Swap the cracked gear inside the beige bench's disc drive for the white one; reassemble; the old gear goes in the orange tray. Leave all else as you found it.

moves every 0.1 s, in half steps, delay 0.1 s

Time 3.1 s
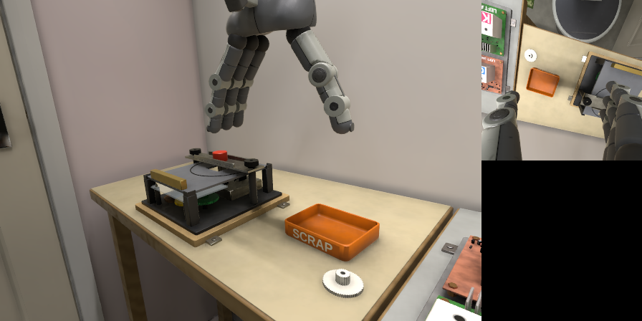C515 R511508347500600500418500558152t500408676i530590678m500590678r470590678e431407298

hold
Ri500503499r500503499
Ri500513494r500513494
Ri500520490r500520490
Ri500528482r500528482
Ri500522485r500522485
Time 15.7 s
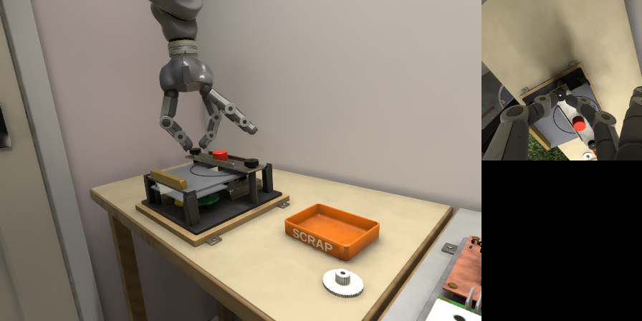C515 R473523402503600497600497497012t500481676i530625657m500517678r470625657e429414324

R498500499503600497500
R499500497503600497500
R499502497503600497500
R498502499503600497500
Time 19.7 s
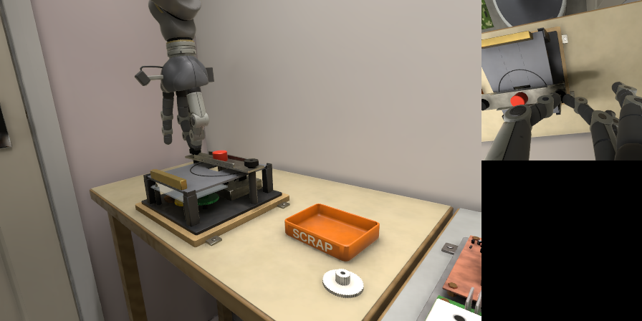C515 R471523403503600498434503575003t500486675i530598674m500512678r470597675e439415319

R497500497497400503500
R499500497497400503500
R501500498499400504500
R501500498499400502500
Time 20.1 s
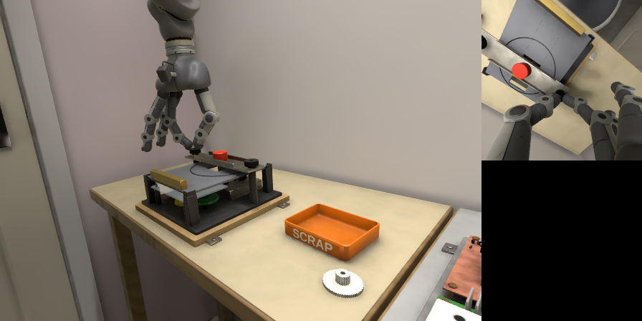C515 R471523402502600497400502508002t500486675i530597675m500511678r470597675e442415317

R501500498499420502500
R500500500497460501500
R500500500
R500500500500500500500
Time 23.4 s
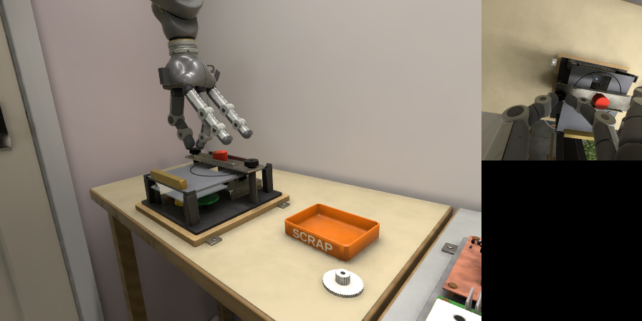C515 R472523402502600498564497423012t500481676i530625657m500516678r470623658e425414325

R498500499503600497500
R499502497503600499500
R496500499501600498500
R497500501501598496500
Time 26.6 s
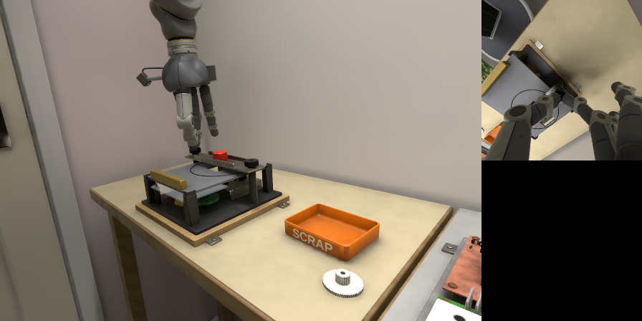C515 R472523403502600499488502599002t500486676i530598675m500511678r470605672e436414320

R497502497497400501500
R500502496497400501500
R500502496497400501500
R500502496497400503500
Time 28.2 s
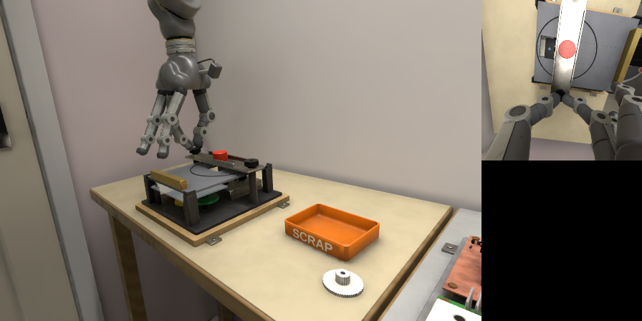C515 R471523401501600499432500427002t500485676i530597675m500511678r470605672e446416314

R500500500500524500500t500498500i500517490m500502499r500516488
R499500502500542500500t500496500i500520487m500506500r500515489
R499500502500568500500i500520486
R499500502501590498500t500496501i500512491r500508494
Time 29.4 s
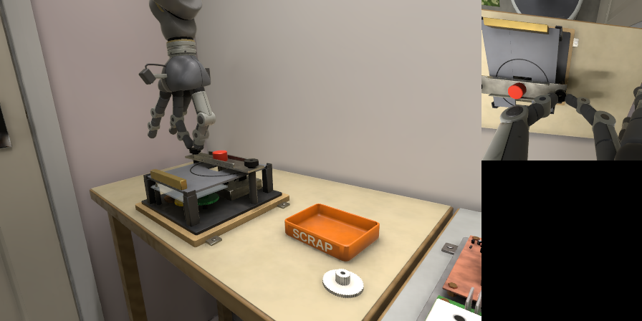C515 R472523403501600498444502583012t500481676i530624657m500516678r470625657e437415320

R503500499503600499500
R503500499501600498500
R502500501501600498500
R503500499503598499500
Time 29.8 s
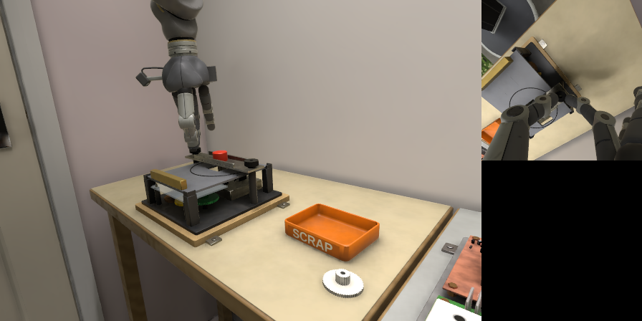C515 R472523403501600498518501598012t500481676i530624657m500516678r470625657e434414321

R503498499503598499500
R503500499501600498500
R501500498501600498500
R501500496503600499500e494498500
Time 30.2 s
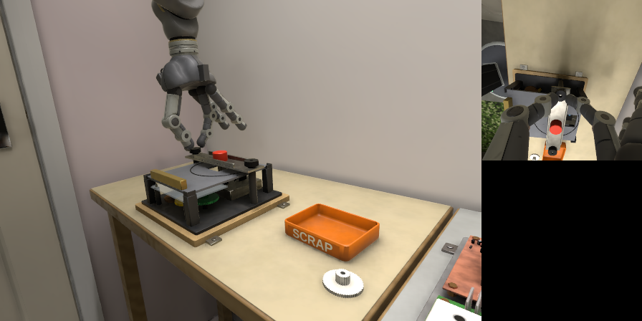C515 R473523403501600498582500557012t500481676i530624657m500516678r470625657e431414323

R501500496503600499500
R501500496501600498500
R498500499501600498500
R499500497503600499500
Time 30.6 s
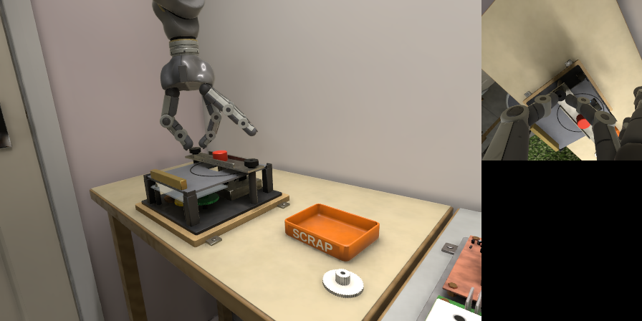C515 R473523402501600498599498484012t500481676i530624657m500516678r470625657e429414323

R499500497503600499500
R499500497501600498500
R498502499501600498500
R498500499501600498500
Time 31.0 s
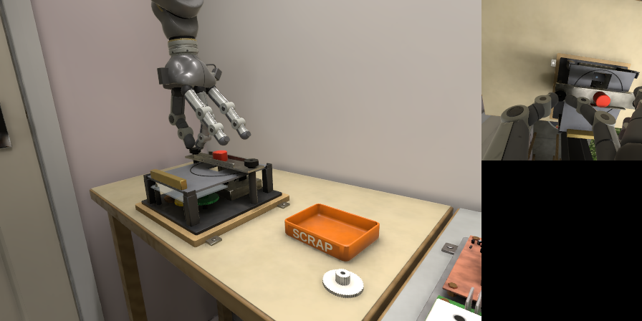C515 R472523401501600499559498419012t500481676i530624657m500516678r470625657e426414324

R496500499501598498500
R498502499503598499500
R498500499503600499500
R498500499501590498500
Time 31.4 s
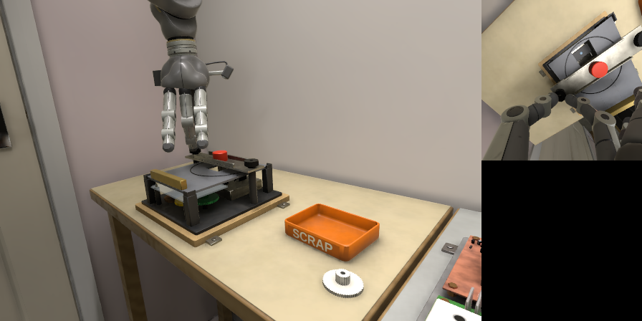C515 R472523401501600499485499401012t500481676i530624657m500516678r470625657e422413326

R497502501500552500500
R500500500500516500500
hold
hold
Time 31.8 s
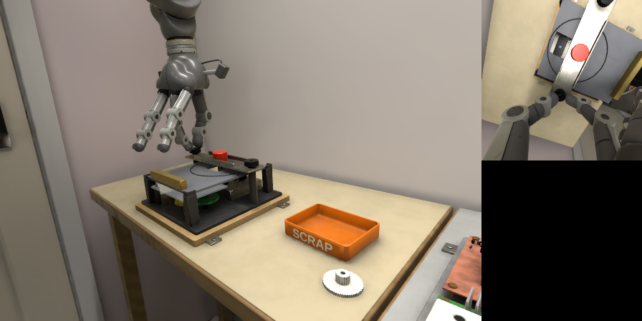C515 R472523401501600499453500411012t500482676i530624657m500516678r470625657e421414326

Rt500505500m500495500
R500500500500492500500
R500500500500474500500t500505500m500495500
R500502500497456501500t500505500m500495500
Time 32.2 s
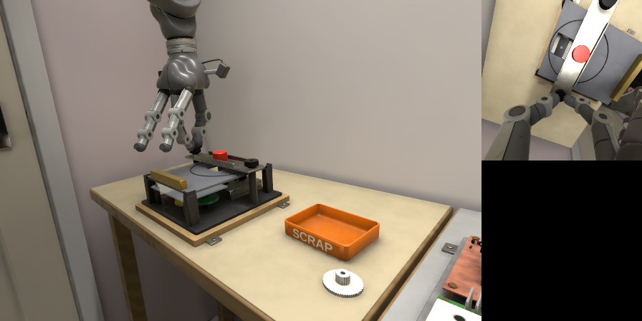C515 R472523401502600499462500407004t500485676i530624657m500512678r470625657e422413326

R502502501497430501500t500501500m500495500
R503502499499410502500t500502499i500500501m500497499r500499500
R503502499499400502500t500504498i500498503m500493496r500496503
R502502501499398502500t500505498i500493506m500492496r500493506
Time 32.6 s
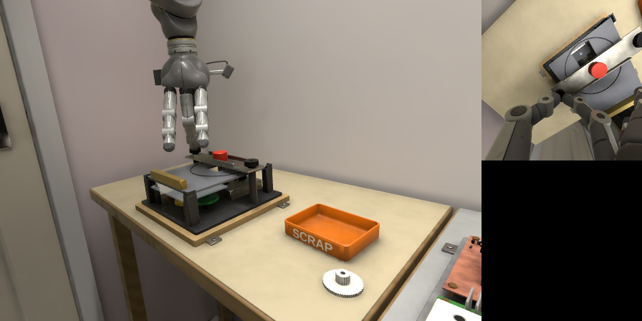C515 R472523401501600499525499403002t500486676i530625657m500511679r470623658e424413325

R502502501499400502500i500493506r500492506
R502502501497400501500t500505498i500492506r500492506
R500502500497400501500i500492506r500492506
R500502500499400502500i500492506r500492505
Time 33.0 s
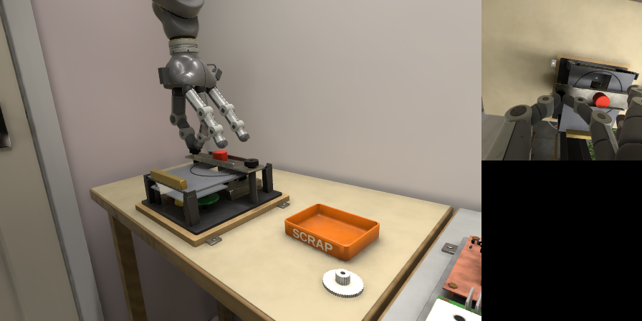C515 R473523402501600499586498448002t500486676i530616664m500511678r470614665e427414324

R500502500499400502500i500492505r500492505
R499502502499400502500i500492505r500492505
R499502502499400502500i500492505r500492505
R497502501499400502500i500492505r500493504
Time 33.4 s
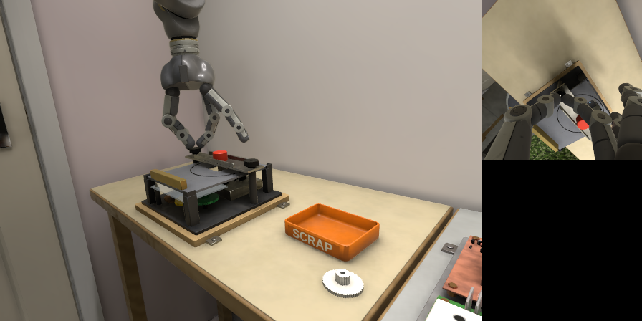C515 R473523403501600499597499523002t500486676i530606671m500511678r470605671e430414323

R497502501499400502500i500493504r500493504e518500492
R498502499497400501500
R498502499499400502500
R498502499499400502500
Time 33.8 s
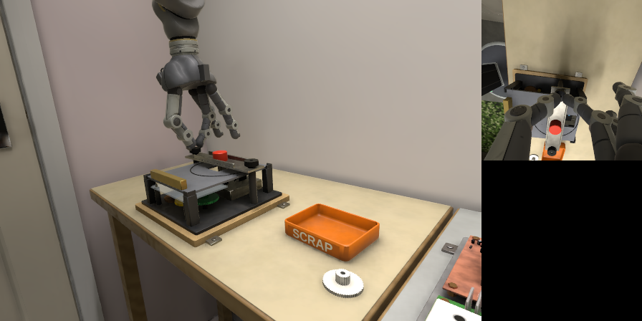C515 R472523403501600499553500585002t500486676i530600674m500511678r470598675e434414321

R496502499499400502500i500498501r500499500
R496502499498400499500
R496502499498400499500
R497502497499400502500
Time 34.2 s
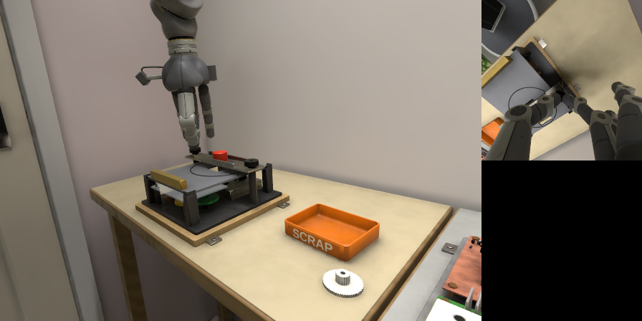C515 R472522403502600499479501598002t500486676i530598675m500511678r470597675e436414320

R499502497499400502500
R499502497497400501500
R499502497497400501500
R500502496497400501500
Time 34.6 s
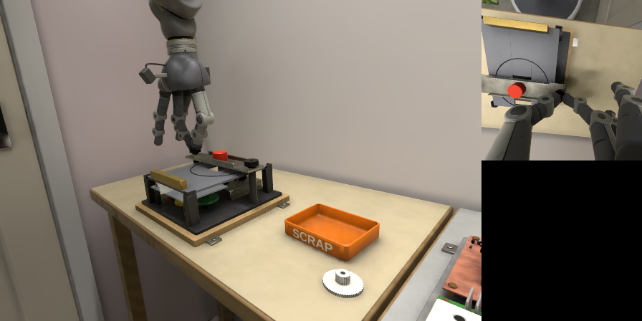C515 R471522403501600499416501555002t500486676i530598675m500511678r470597675e439414318

R500502496500398500500
R500502496500400500500
R501502496499400502500e523506489
R501502496497400501500
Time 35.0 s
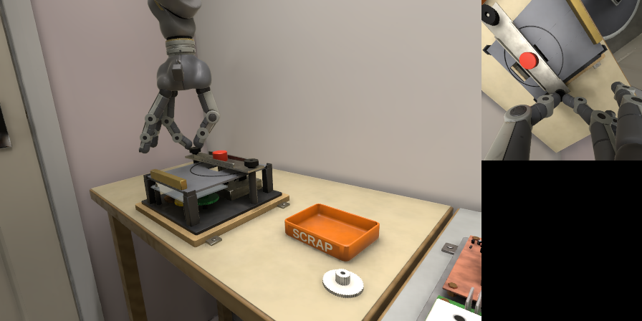C515 R471522402501600500402500480002t500486676i530598675m500511678r470597675e443415315

R501502496498400499500
R501502498500410500500
R501502498499448502500
R500502500499484502500
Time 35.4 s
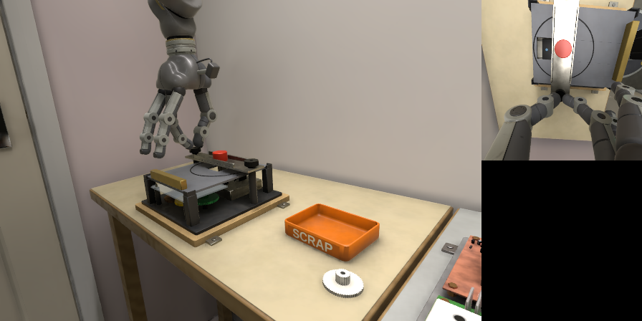C515 R471522401500600500431500427002t500486676i530598675m500511678r470597675e446416314

R500502500
hold
Rm500492497r500501500
R500502500500504500500t500503499i500508496m500496498r500508496
R500502500500512500500t500498499i500516490m500502499r500520488
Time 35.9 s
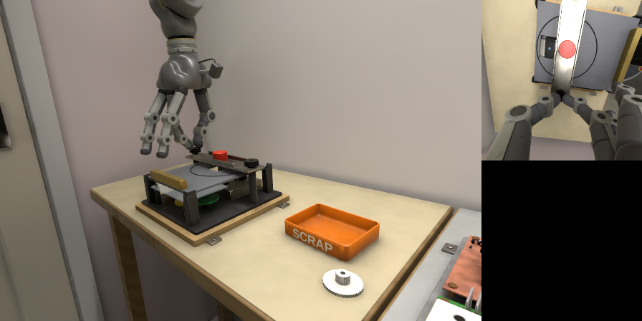C515 R471522401500600500432500427002t500486676i530599675m500511678r470599674e446416314

R500502500500528500500t500496500i500516490m500505500r500523485
R499502502500546500500t500495500i500516489m500506500r500519487
R499500502500572500500t500495501i500514489r500511491
R499500502500592500500t500495501m500502500
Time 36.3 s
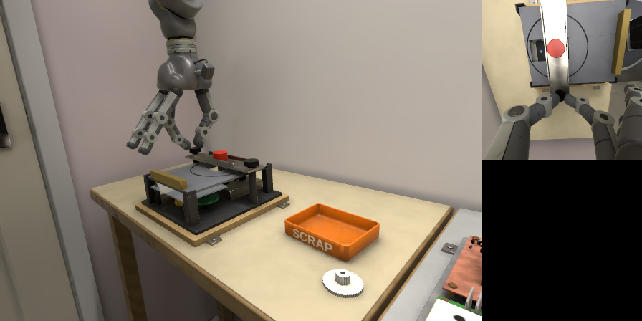C515 R471523402500600500410500456010t500483675i530619662m500516678r470622659e444415315

R499500502500598500500
R501500503501600498500
R501500503501600498500
R501500503500600500500t500501500
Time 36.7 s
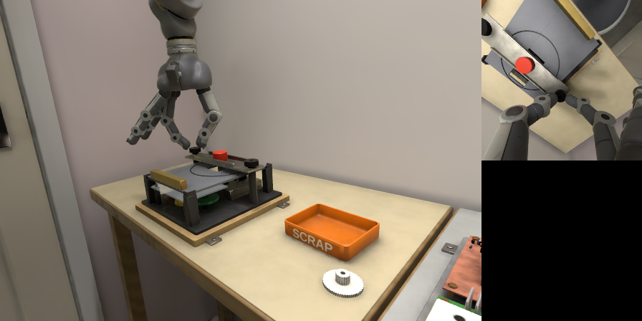C515 R471523402501600500405501531014t500480676i530624657m500517678r470625657e440414317

R501500503500600500500
R501500503500600500500
R502500501500600500500
R502500501500600500500t500501500
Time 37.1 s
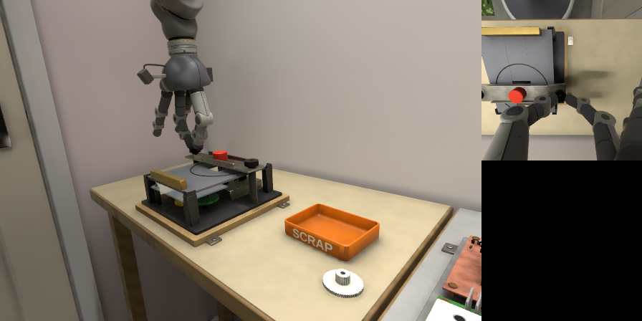C515 R472523403500600499454501589013t500481676i530624657m500517678r470625657e438414319

R502500501501600498500
R502498501501600498500
R503498499503600499500
R503500499502600501500
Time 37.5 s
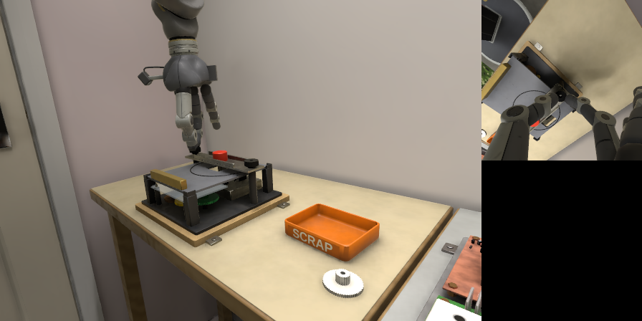C515 R472522403501600500530500595012t500481676i530624657m500517678r470625657e434414321

R503500499500598500500
R503502499500598500500
R501500496501600498500
R501500496501600498500
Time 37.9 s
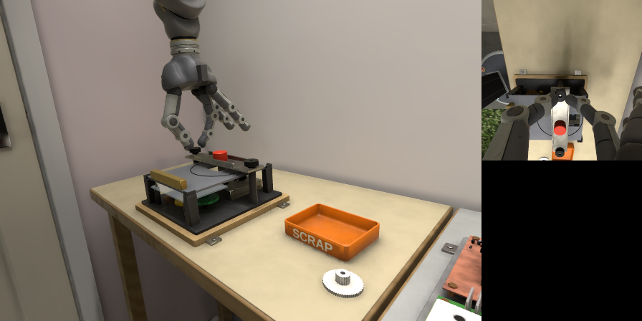C515 R473523402501600499588500548012t500481676i530624657m500517678r470625657e431414322

R499500497500600500500
R499500497500600500500
R501500498501600498500
R499500497501600498500e494498500
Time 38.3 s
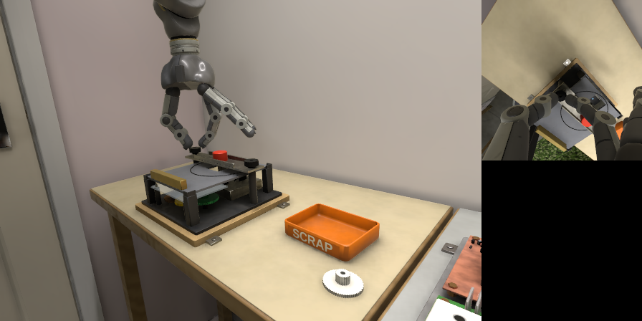C515 R473523402501600499596499472012t500481676i530624657m500517678r470625657e428414323

R499500497502600501500
R499500497502600501500
R498500499501600498500
R498500499499600497500
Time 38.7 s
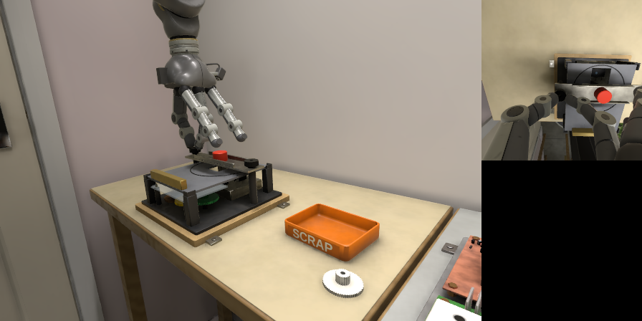C515 R472523401500600500549500413012t500481676i530624657m500517678r470625657e426413324

R498500499500600500500
R498500499500600500500
R498500499500598500500
R497500501501586498500
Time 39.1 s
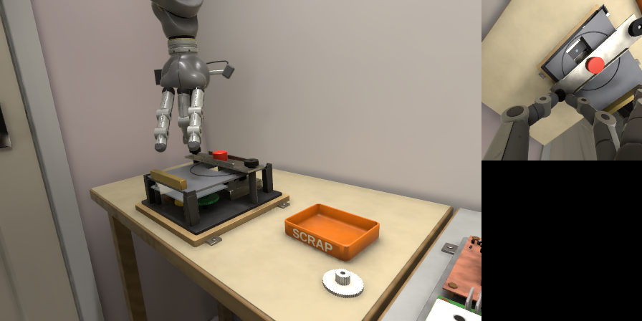C515 R472522401500600499474500403012t500481676i530624657m500517678r470625657e423413325

R497502501500548500500
R500500500500514500500
hold
hold
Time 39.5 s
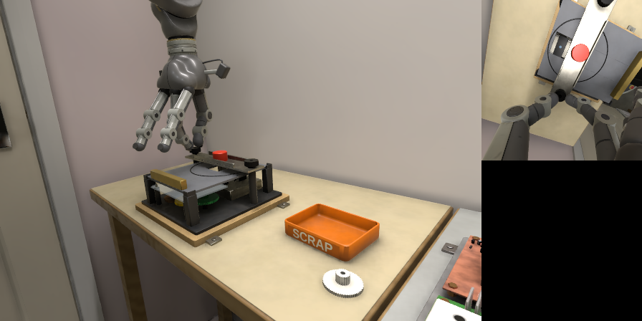C515 R472522401500600500453500412012t500482676i530624657m500517678r470625657e422413326

R498502499500496500500t500505500m500495500
R500502500500492500500
R500500500500476500500t500505500
R501502498500456500500t500505500m500495500
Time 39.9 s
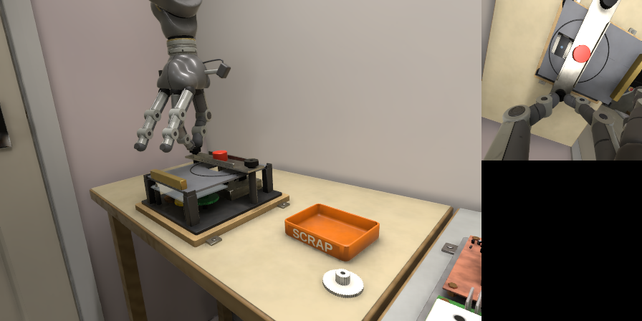C515 R472522401501600500462500408004t500485676i530624657m500512678r470625657e422413326

R503502499500430500500t500505500m500495500
R503500499497408501500t500502500m500495500
R502502501497400501500t500503498i500499501m500496498r500499501
R502502501499400502500t500506497i500494505m500492496r500494505
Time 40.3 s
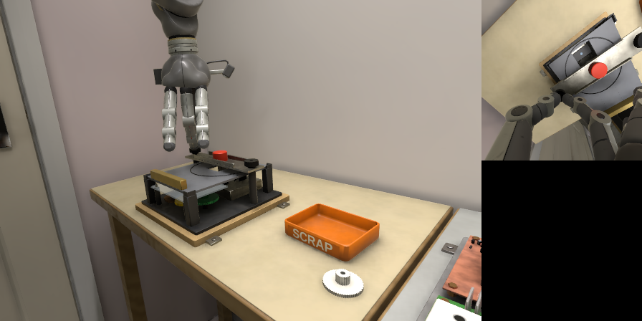C515 R472522401501600499524499403002t500486677i530624657m500511679r470625657e425413325

R500502500500398500500i500493506r500493506
R500502500500398500500i500492506r500492506
R500502500500400500500i500492506r500492506
R500502500499400502500i500492506r500492506
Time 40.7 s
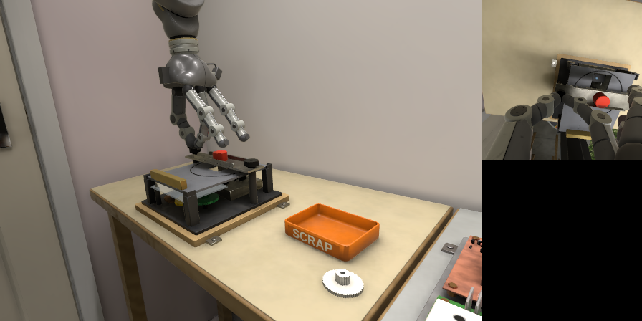C515 R473522402501600500586499448002t500486676i530616664m500511679r470616664e428413323

R500502500499400502500i500492505r500492505
R500502500500400500500i500492505r500492505
R499502502500400500500i500492505r500492505
R497502501500400500500i500492505r500492504
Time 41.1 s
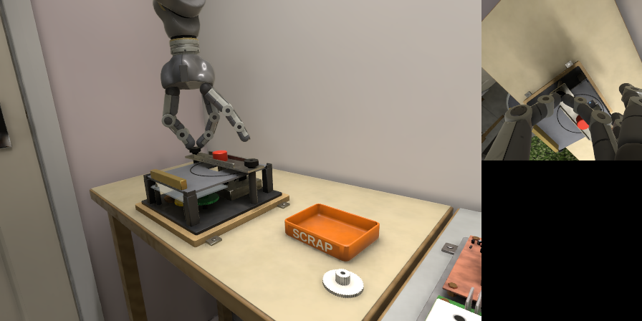C515 R473522402500600500597500523002t500486676i530606670m500511679r470607670e431413322

R498502499499400502500i500492504r500492504
R498502499499400502500i500493503r500493504
R498502499500400500500
R498502499500400500500
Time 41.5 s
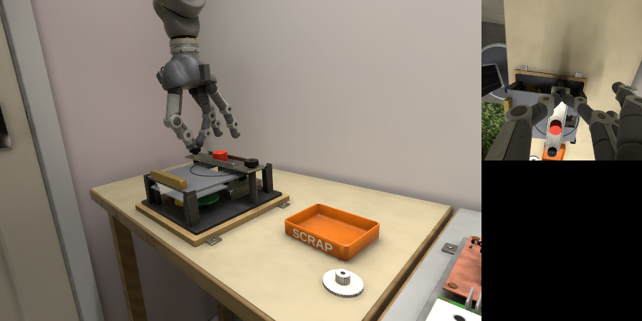C515 R472522403500600500553500585002t500486676i530598674m500512679r470599674e433414321

R498502499498400499500
R498502499498398499500
R498502499500400500500
R498502499499400502500e521504491
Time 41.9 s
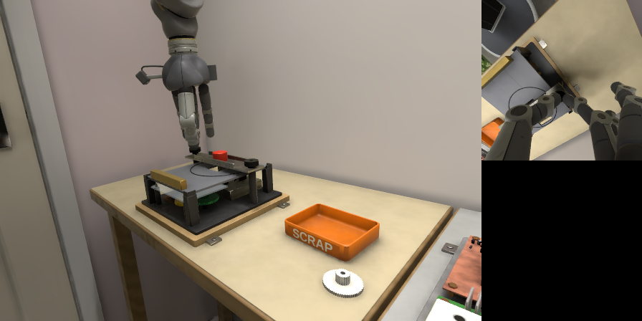C515 R472522403501600500478500598002t500486676i530597675m500512679r470598675e436414319

R499502497499400502500
R499502497500400500500
R497502497500400500500
R499502497498400499500
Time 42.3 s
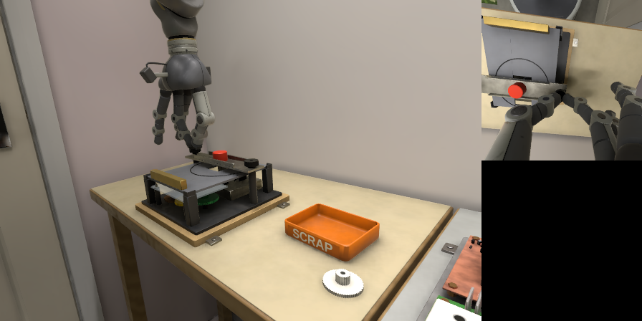C515 R471522402500600500416500554002t500486676i530597675m500512679r470597675e440414317

R499502497498400499500
R499502497500400500500
R501502496500400500500
R501500496500400500500
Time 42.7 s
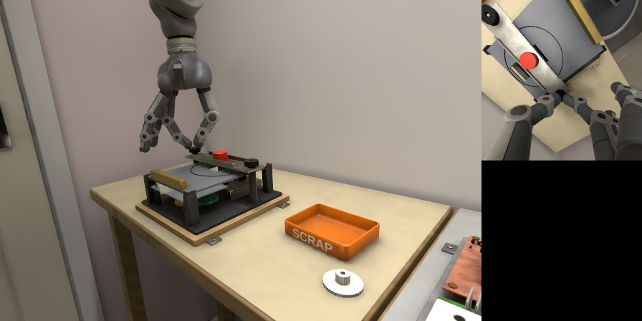C515 R471522402500600500402500480002t500486676i530597675m500512679r470597675e443415315

R501500498500400500500
R501500498500410500500
R501500498500448500500
R501500498500484500500
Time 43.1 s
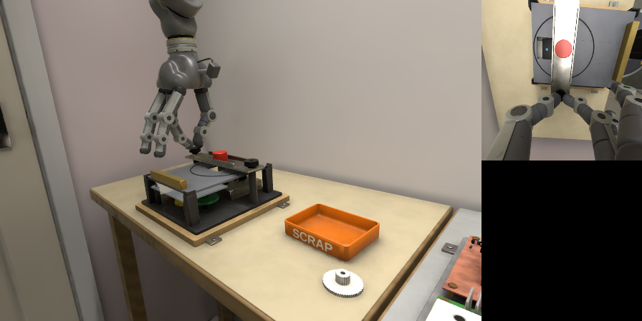C515 R472522401500600500432500427002t500486676i530597675m500512679r470597675e446416314

hold
hold
R500488500
R502476501500506500500e502498494
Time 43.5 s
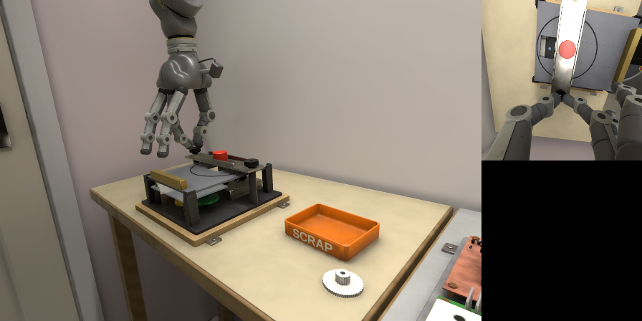C515 R472521401500600500432500426002t500486676i530597675m500511678r470597675e445415313

R515472506500526500500
R531480509500550500500
R546496515500576500500
R557510519500594500500
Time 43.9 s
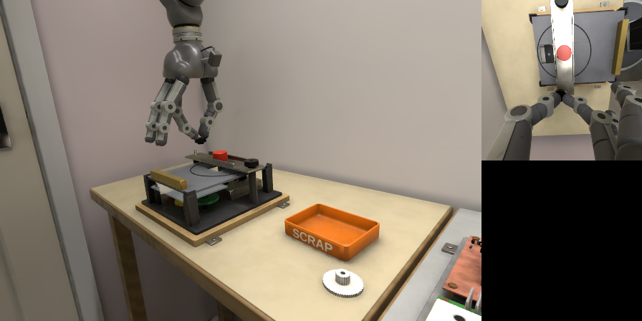C515 R478517403500600500410500456002t500486676i530597675m500511678r470597675e447416315

R561520520500602500500
R561526520500602500500
R561532520500602500500
R561542518500602500500
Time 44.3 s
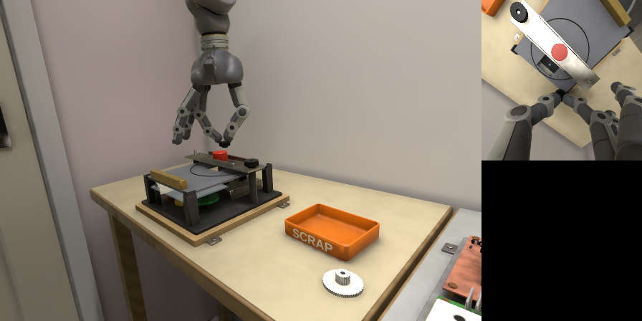C515 R491523408499600499406500533002t500486676i530597675m500511678r470597675e452423323

R558560517501596498500
R549574516501584498500
R533576510501558498500
R518566504503530499500
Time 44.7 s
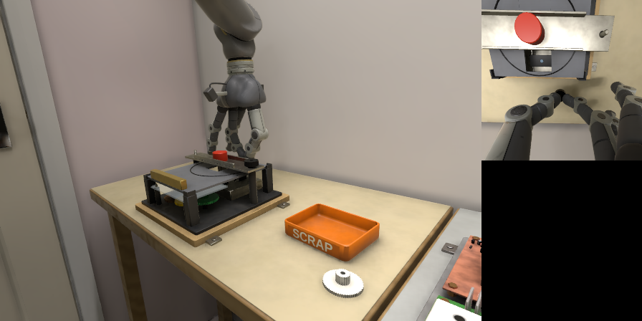C515 R502538411499600499443501582002t500486676i530597675m500511678r470597675e457431332

R506546502503510499500
R502528501
R500512500
hold
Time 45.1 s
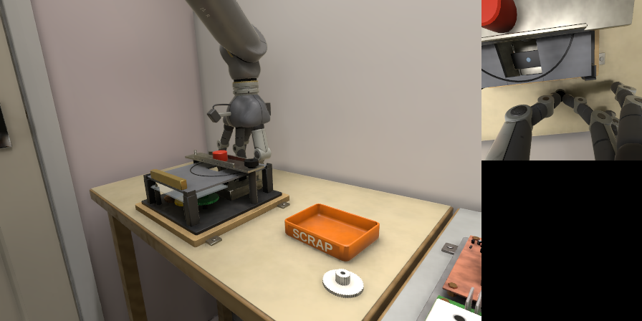C515 R503545411500600500447500585002t500486676i530597675m500511678r470597675e459433334

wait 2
Rt500505498i500503499m500493497r500502499
Rt500500499i500513493m500498498r500513493
Rt500495499i500518490m500505499r500520488
Rt500493500i500520487m500507500r500519487
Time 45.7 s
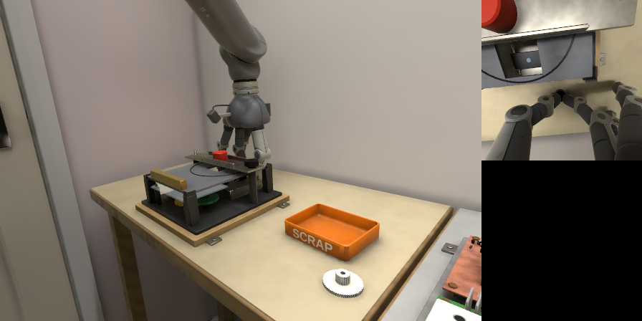C515 R503545411500600500446500584002t500486676i530604671m500511678r470604672e459433334

Rt500493500i500517487m500508500r500515489
Rt500496501m500504501r500510491
Rt500498500i500506495
hold
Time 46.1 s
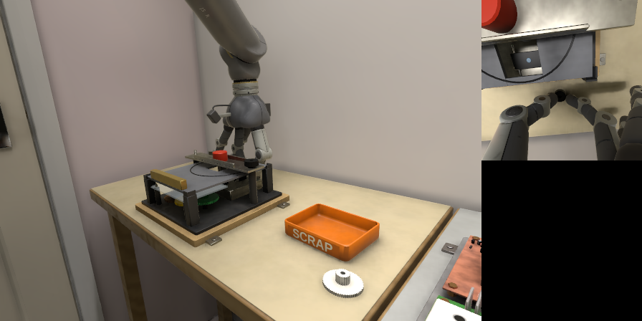C515 R503545411500600500446500584016t500479676i530623658m500518678r470623659e459433334

R500492500
R500478500500502500500r500503497
R500458494500518500500r500503497
R499438485500546500500r500503497
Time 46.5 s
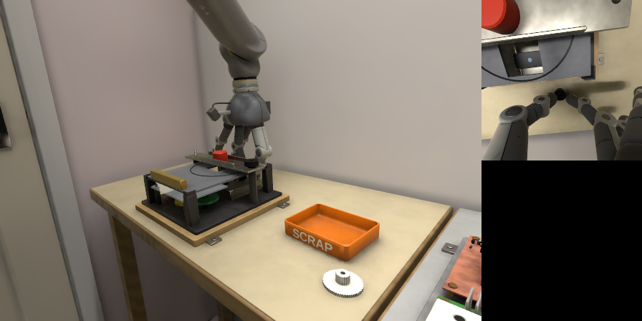C515 R503542411500600500448500586016t500479676i530625657m500518678r470619662e458431332

R499434474501572498500r500506495
R498448470501592498500
R498464465498602499500
R500472466497604501500
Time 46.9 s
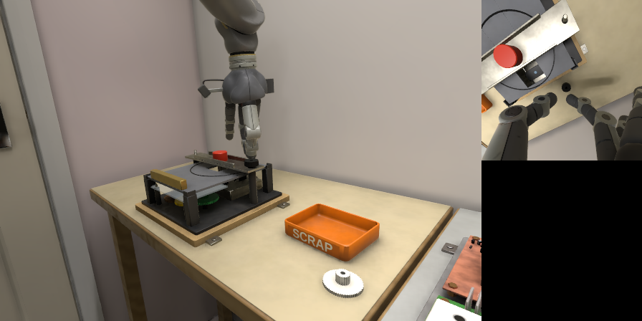C515 R503529405501600501506499600016t500479676i530625657m500518678r470623659e449424328

R500478466500604500500
R498482465498604499500
R498486465498604499500
R500488466498604499500
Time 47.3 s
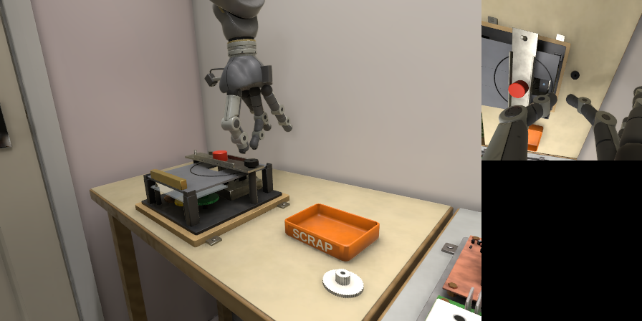C515 R502524398501600499576500565016t500479676i530625657m500518678r470624657e443420326

R501490464498602499500
R500490466498602499500
R498492465497604501500
R500492466499604502500e488490487
